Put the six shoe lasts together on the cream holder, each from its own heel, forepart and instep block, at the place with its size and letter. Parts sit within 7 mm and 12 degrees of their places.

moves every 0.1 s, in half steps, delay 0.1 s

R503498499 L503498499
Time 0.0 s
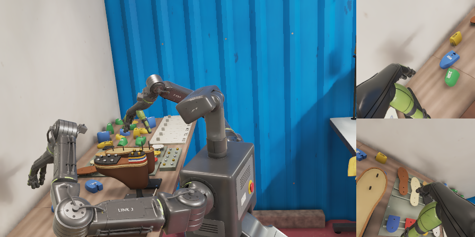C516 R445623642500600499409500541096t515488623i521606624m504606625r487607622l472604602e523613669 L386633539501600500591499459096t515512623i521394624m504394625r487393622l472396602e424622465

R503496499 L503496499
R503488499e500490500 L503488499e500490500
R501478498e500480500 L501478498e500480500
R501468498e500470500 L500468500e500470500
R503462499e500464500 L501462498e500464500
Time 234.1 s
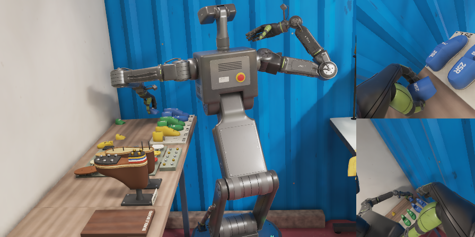C516 R595550773413539470464490593096t515488623i521606624m504606625r487607622l472604602e679599741 L446655829500600500462500407042t515482624i524424626m506426625r490459557l478458551e417584739

L589458462498480499500
L590462463500478500500e498490499
L591474461500478500500e501490516
L588504464499480497500e506506532
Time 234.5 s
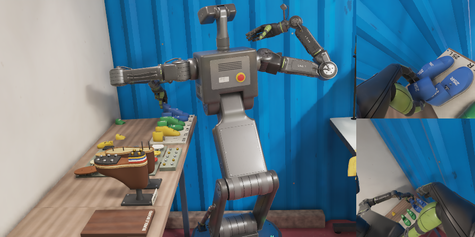C516 R595550773413539470464490593096t515488623i521606624m504606625r487607622l472604602e679599741 L465646820499600499476499403042t515482624i524424626m506426625r490458556l478458551e417582736

L575536471499484497500e506520541
L547556481499490497500
L520558492
L504536497
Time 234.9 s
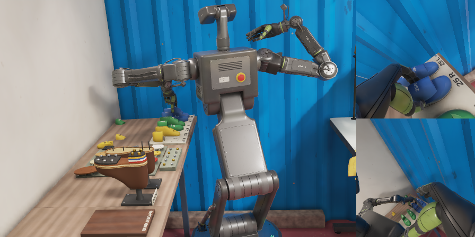C516 R596550773413539470464490593096t515488623i521606624m504606625r487607622l472604602e679599741 L479654815500600498486499401042t515482624i524424626m506426625r490458556l478458551e418585743

hold
hold
L500498500
hold
L496504503500502500500
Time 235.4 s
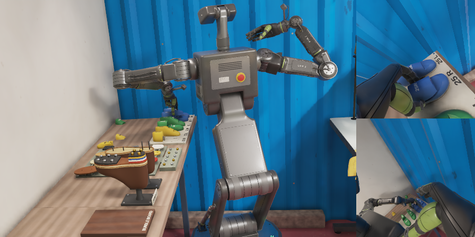C516 R596550773413539470464490593096t515488623i521606624m504606625r487607622l472604602e679599741 L479657815501600498486499401042t515482624i524424626m506426625r490458556l478458551e418587744

L494506504501504498500
L492508503502504496500
L494508504502502496500
L497510501
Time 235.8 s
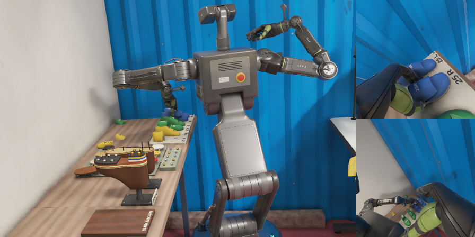C516 R595550773413539470464490593096t515488623i521606624m504606625r487607622l472604602e679599741 L478659815502600499484500401042t515482624i524424626m506426625r490458556l478458551e418587743

L500510500
L498512499
L498516499
L498518499
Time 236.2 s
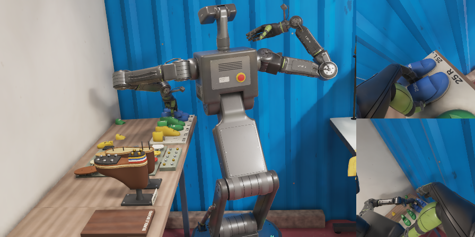C516 R596550773413539470464490593096t515488623i521606624m504606625r487607622l472604602e679599741 L478660815503600500483500401042t515482624i524425625m506426625r490458556l478458551e418587743

L498520499
L498520499
L498520499
L498520499
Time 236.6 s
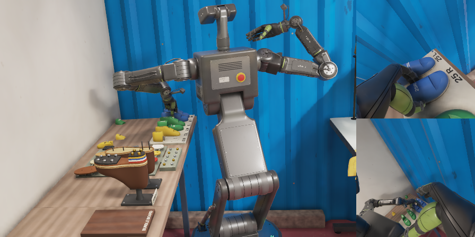C516 R596550773413539470464490593096t515488623i521606624m504606625r487607622l472604602e679599741 L478663815503600500483501401042t515483624i524425625m506426625r490458556l478458551e418588744

L497522496
L497524496
L497500501498500499500
hold
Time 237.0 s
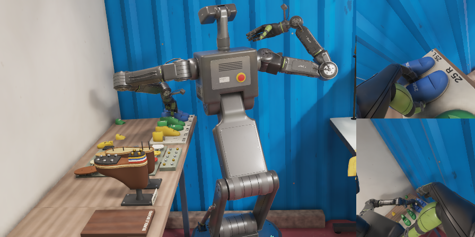C516 R596550773413539470464490593096t515488623i521606624m504606625r487607622l472604602e679599741 L478663816503600500483501401043t515483624i523425625m506427624r490458556l478458551e418589744

hold
hold
hold
hold
L498500499t500490499i500505499m500504499
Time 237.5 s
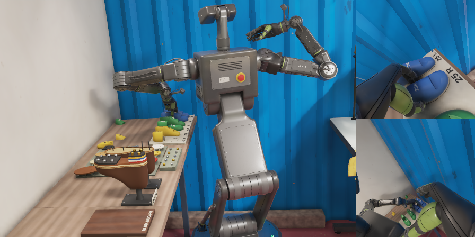C516 R596550773413539470464490593096t515488623i521606624m504606625r487607622l472604602e679599741 L478663816503600500483501401043t515484624i524425625m506427625r490458556l478458551e418589744

Lt500498500i500501500m500501500
Lt500502500i500498500m500498500
Lt500504500i500496500m500496500
Lt500506500i500493500m500492500r500501501l500501501
L500498500m500493500r500501502
Lt500502500r500501506l501502505
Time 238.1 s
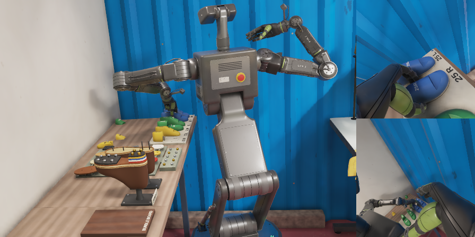C516 R595550773413539470464490593096t515488623i521606624m504606625r487607622l472604602e679599741 L478663815503600500483500401054t515489624i524419625m506420625r490459557l478459551e418589744

Li500499500r500501505l501501504
Lt500499500l501502504
Lr500500502l500500504
L496488500499502502500r500500502
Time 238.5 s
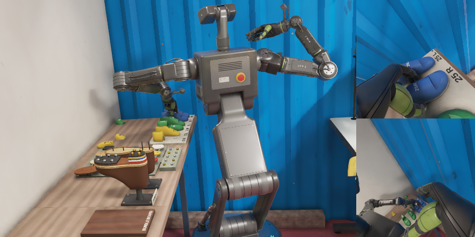C516 R596550773413539470464490593096t515488623i521606624m504606625r487607622l472604602e679599741 L478663815503600500483500401057t515490624i524417625m506418625r490460562l479461556e418589744

L487466503r500500502l500500502
L468454506502504505500r500500502l501500501
L434462516504508509500r500500502
L407478525504512511500
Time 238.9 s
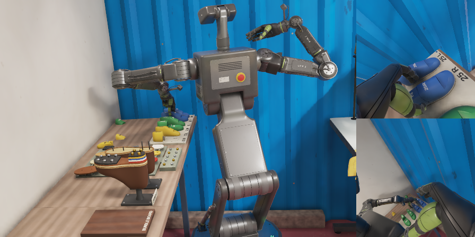C516 R596550773413539470464490593096t515488623i521606624m504606625r487607622l472604602e679599741 L473656817500600500481500402057t515489624i524417625m506418625r490460565l479461559e417586741

L396492528504512511500
L395500530504512511500
L396504528503512513500
L396506528504512513500
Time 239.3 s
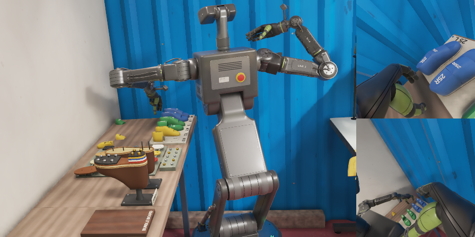C516 R595550773413539470464490593096t515488623i521606624m504606625r487607622l472604602e679599741 L450655823492600504472501404057t515489624i524417625m506418625r490460566l479461559e416583733

L396506528504514513500
L396504528504514513500
L399504527504514513500e500496518
L399506527504512513500
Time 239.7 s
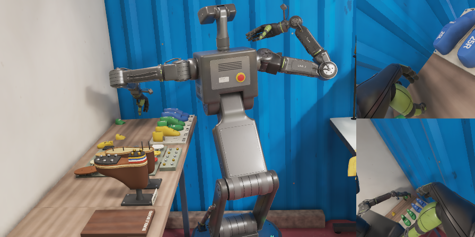C516 R595550773413539470464490593096t515488623i521606624m504606625r487607622l472604602e679599741 L427656829484598508463501407057t515489624i524417625m506418625r490460566l479461559e416583734

L398506529504512513500
L399506527504514513500
L399506527504514513500
L402506525504512511500
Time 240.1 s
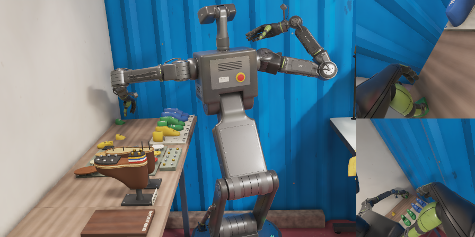C516 R595550773413539470464490593096t515488623i521606624m504606625r487607622l472604602e679599741 L404658836475596513454500411057t515489624i524417625m506418625r490460566l479461559e417584740

L418504521504510511500
L441502515504508509500
L471500508
hold
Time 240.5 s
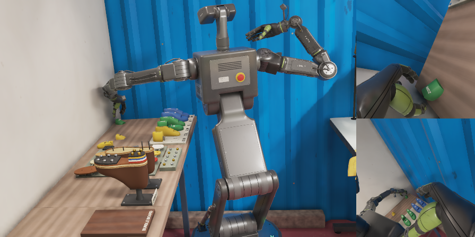C516 R595550773413540470464490593096t515488623i521606624m504606625r487607622l472604602e679599741 L388659840471594517448499414057t515489624i524417625m506418625r490460566l479461559e420590750

hold
hold
hold
L499508497498502499500
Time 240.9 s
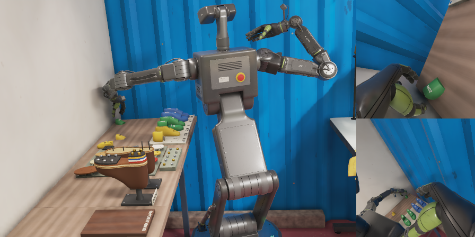C516 R595550773413539470464490593096t515488623i521606624m504606625r487607622l472604602e679599741 L388659840470594517448499414057t515489624i524417625m506418625r490460566l479461559e420590750

L499520497496502498500
L502530501
L502538501
L501540498
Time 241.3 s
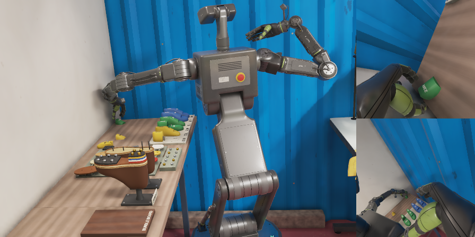C516 R595550773413540470464490593096t515488623i521606624m504606625r487607622l472604602e679599741 L388664840471594516448498415057t515489624i524417625m506418625r490460566l479461559e421592752

L501536498e506516514
L501522498e504506509
hold
hold
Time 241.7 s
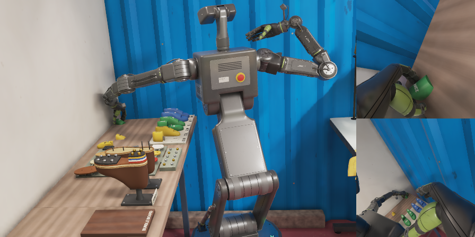C516 R595550773413540470464490593096t515488623i521606624m504606625r487607622l472604602e679599741 L388671840471594516448498415057t515489624i524418625m506418625r490460566l479461559e422595754

hold
Lt500488500i500512500m500511500
hold
Lt500488500i500512500m500511500
Lt500490500i500508500m500511500
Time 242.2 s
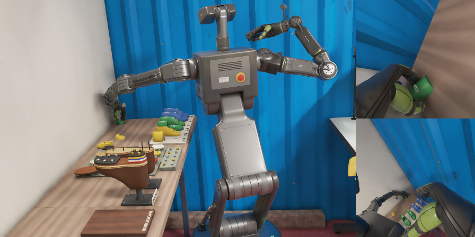C516 R595550773413539470464490593096t515488623i521606624m504606625r487607622l472604602e679599741 L388671840471594516448499415041t515481624i524425626m506426625r490460566l479461559e422595754

Lt501497499i500503499m499500500
Lt501491498i499506499m500501499r500500497l500500498
Lt502485496i499507498m500503498
Lt501491498i499505499m500502499r500500497l501500497
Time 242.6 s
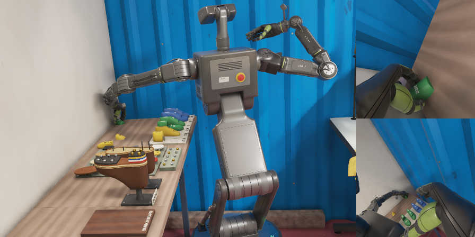C516 R595550773413539470464490593096t515488623i521606624m504606625r487607622l472604602e679599741 L388671840471594516448498415036t515480624i524427626m506429625r490460565l479461559e422595754

Lt502490498i499506499m500503499r500500497
Lt501493499m500502499r500500497l501500498
Lr500500497l500500498
Lt501492499r500500497l500500498
Lt501489498i500508498m500505499l500500498
L508490502500498500500t502488498i500509498r500499498l500499498
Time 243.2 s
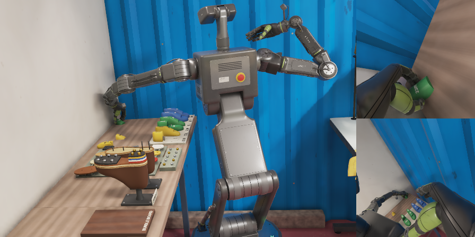C516 R595550773413539470464490593096t515488623i521606624m504606625r487607622l472604602e679599741 L388671840471594516448498415036t515479624i523427626m506429624r491460560l479461554e422595754

L523472503500492500500t501489498i500508498l500499498
L547462504500486500500i499507499r499499498
L577466507500482500500r499499499l500499499
L594474509500482500500t502488498r499499499
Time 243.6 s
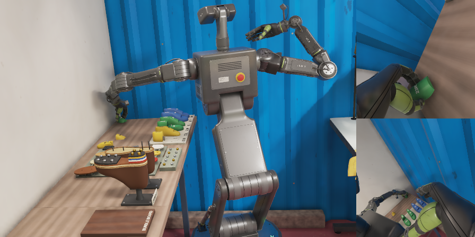C516 R595550773413540470464490593096t515488623i521606624m504606625r487607622l472604602e679599741 L393666840470594514453498412035t515479624i524428625m507430625r490459557l479460552e420591750

L596478510500482500500t502486498i499508499r500498499l500499499e496454496
L592482508498484499500t502485497i499509498m499505499e499468502
L594484509498482499500t502484497i499510498m499506499e502486505
L594486509500478500500m500506498
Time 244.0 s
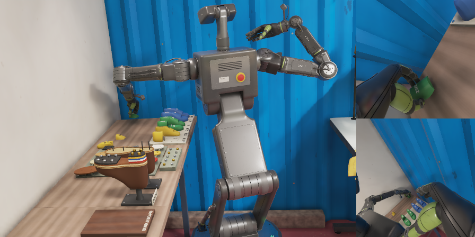C516 R595550773413539470464490593096t515488623i521606624m504606625r487607622l472604602e679599741 L413662842469594510464498407035t515479624i524428626m506430625r490457556l478459551e419582748

L598482514502478501500m500506498
L602482511500478500500
L591482510500480500500
L572486507500482500500
